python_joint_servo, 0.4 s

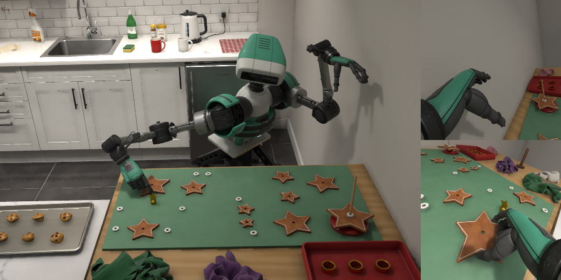R joints 125 146 -78 81 110 -100 -34, 64 -653 25, 12 40 -91, 95 -31 -1, 56, tips 17 0 124, 16 97 124, 6 44 74, -10 40 66, -22 39 60. L joints 95 -9 -16 101 10 -108 37, 545 5 391, 51 -38 -77, -84 -6 -53, 96, tips 15 12 123, 21 -106 124, 4 -106 125, -12 -107 122, -28 -104 102. Torso joints 166. Base. Camera 1372 -1541 1093, -63 60 -49, 70 71 -3
right.servo_j([2.186, 2.549, -1.368, 1.407, 1.926, -1.739, -0.585])
right.gripper.move(0.056)
right.move_thumb(0.017, 0.000, 0.124)
right.move_index(0.016, 0.097, 0.124)
right.move_middle(0.006, 0.044, 0.074)
right.move_ring(-0.010, 0.040, 0.066)
right.move_little(-0.022, 0.039, 0.060)
left.servo_j([1.651, -0.153, -0.277, 1.771, 0.167, -1.886, 0.650])
left.gripper.move(0.096)
left.move_thumb(0.015, 0.012, 0.123)
left.move_index(0.021, -0.106, 0.124)
left.move_middle(0.004, -0.106, 0.125)
left.move_ring(-0.012, -0.107, 0.122)
left.move_little(-0.028, -0.104, 0.102)
torso.move(0.166)
base.move(0.000, 0.000, 0.000)

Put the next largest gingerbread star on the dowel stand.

right.servo_j([2.192, 2.552, -1.374, 1.406, 1.925, -1.736, -0.589])
right.gripper.move(0.040)
right.move_thumb(0.016, 0.017, 0.125)
right.move_index(0.016, 0.079, 0.126)
right.move_middle(0.006, 0.044, 0.072)
right.move_ring(-0.010, 0.040, 0.064)
right.move_little(-0.021, 0.040, 0.058)
left.servo_j([1.653, -0.154, -0.279, 1.768, 0.166, -1.885, 0.651])
